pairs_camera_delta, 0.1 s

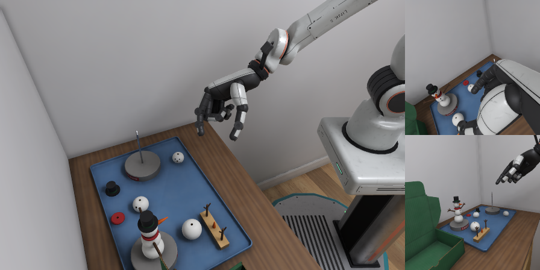R 41 -10 783, -17 98 -10, -92 -13 36, 47, tips 22 19 177, 22 113 178, 9 62 106, -14 57 93, -31 56 85. Base. Camera 814, 1 -74 -67

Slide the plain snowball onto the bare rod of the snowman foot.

position x=-1 y=+0 z=+1 rotation rx=+0.0 ry=+0.0 rz=-0.1 grip=+1 thumb thumb_x=+0 thumb_y=+0 thumb_z=+0 index index_x=+0 index_y=+1 index_z=+0 middle middle_x=+0 middle_y=+0 middle_z=-1 ring ring_x=-1 ring_y=+0 ring_z=+0 little little_x=+1 little_y=+0 little_z=-1 | base forward=+31 left=-22 turn_left=+0.0
